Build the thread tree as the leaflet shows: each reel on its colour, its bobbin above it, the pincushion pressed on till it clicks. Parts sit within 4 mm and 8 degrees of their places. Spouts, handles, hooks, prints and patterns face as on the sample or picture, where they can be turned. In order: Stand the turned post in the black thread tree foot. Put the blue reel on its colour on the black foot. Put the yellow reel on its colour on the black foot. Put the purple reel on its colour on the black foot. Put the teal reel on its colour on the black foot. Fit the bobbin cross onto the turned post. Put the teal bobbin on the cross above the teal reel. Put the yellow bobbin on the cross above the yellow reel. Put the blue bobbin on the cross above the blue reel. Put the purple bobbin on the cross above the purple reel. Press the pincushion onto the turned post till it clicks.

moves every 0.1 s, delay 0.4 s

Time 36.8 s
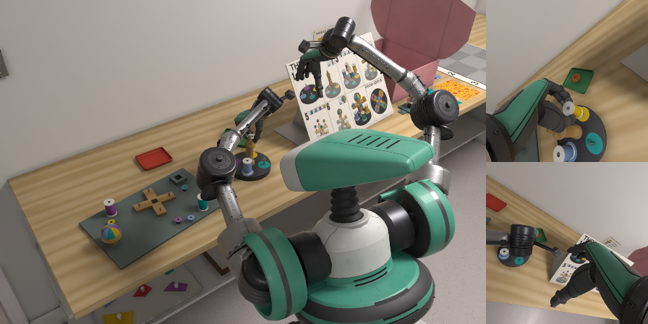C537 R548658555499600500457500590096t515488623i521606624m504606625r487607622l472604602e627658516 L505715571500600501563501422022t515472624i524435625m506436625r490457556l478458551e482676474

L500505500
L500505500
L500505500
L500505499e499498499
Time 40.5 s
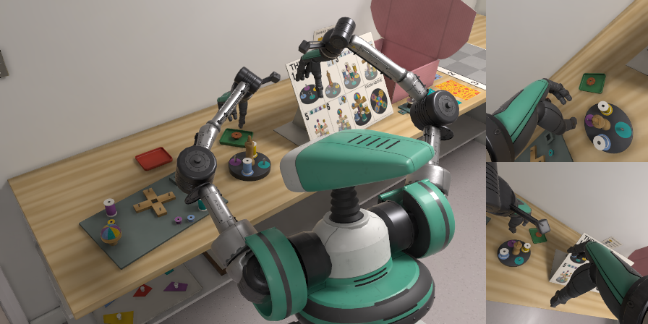C537 R548658555499600500457500590096t515488623i521606624m504606625r487607622l472604602e627658516 L490692561501600502549501413038t515480624i524427625m506427625r490459566l478461559e468667463

L454505469499508500500
L454507469500508500500
L454510470500508500500e480514465
L454512470499508500500
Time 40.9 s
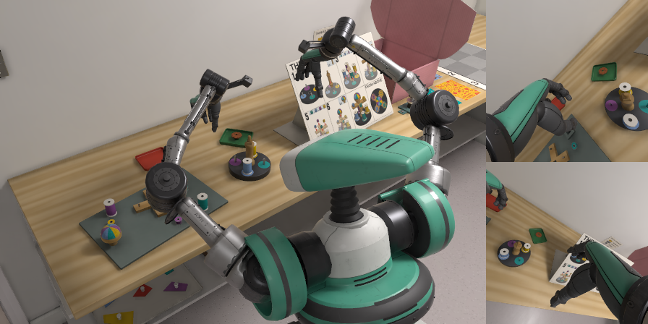C537 R548658555499600500457500590096t515488623i521606624m504606625r487607622l472604602e627657515 L471688548501600501537501407039t515480624i524427625m506426625r490459566l478461559e453669449

L455513470499508500500
L456515471500508500500
L456517471500508500500
L456518471500508500500
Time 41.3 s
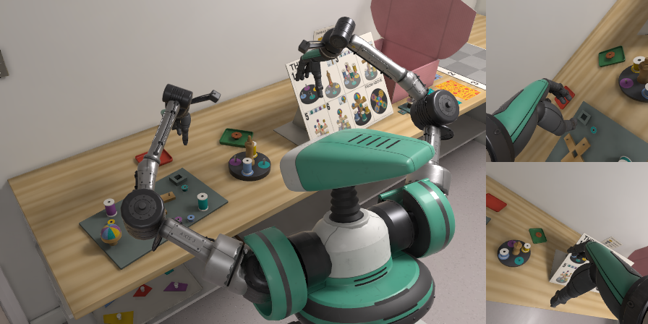C537 R548658555499600500457500590096t515488623i521606624m504606625r487607622l472604602e627658516 L451692535501600501525501403039t515480624i524427625m506426625r490459566l478461559e443676433

L456520471499509500500e495509477
L457521472499509501500
L458522472500508501500
L459524473500508500500
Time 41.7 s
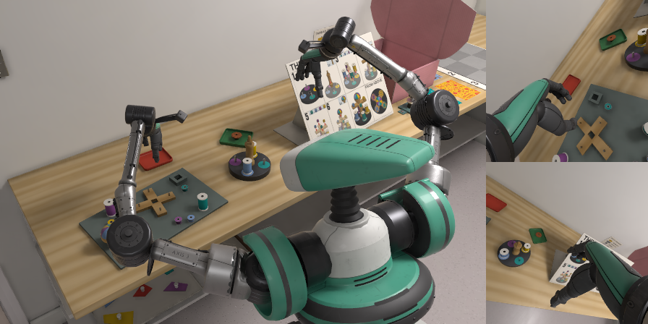C537 R548658555499600500457500590096t515488623i521606624m504606625r487607622l472604602e627657516 L431698522501600501514501401039t515480624i524427625m506426625r490459566l478461559e438683420

L463525476500508500500
L469525480500507500500
L479521486500505501500
L488515492500503501500
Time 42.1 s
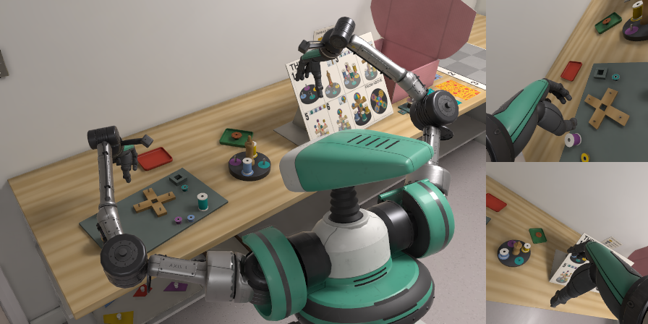C537 R548658555499600500457500590096t515488623i521606624m504606625r487607622l472604602e627658516 L413707510500600500501500400039t515480624i524427625m506426625r490459566l478461559e436688411

L496507496
L499502499
hold
hold
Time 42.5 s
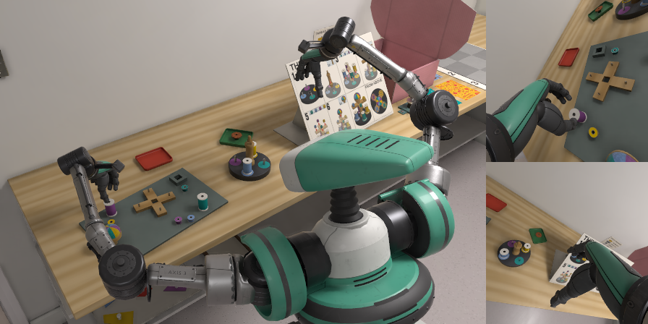C537 R548658555499600500457500590096t515488623i521606624m504606625r487607622l472604602e627658516 L399718501500600501491501400039t515480624i524427625m506426625r490459566l478461559e436692408

hold
L500502500
L500504500499500500500
L500505500
L501505501
